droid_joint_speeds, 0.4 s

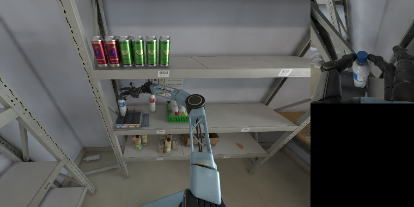R joints 32 73 76 67 6 52 5, 931 260 1151, 11 96 -27, 99 -11 0, 28, tips 0 -27 175, 30 94 177, 0 25 177, -30 94 177. Torso joints 480. Base. Head -15 34. Camera 25 180 1651, 80 -22 -56, -27 -96 0

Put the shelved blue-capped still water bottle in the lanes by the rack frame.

[-0.01, -0.02, 0.01, -0.04, 0.01, 0.05, 0.02, 0.78, 0.000, -0.003, 0.000, 0.000, 0.027, -0.014, 0.000, 0.003, 0.000, 0.000, 0.025, -0.014, 0.001, 0.000, 0.000, 0.000, 0.00, 0.00]
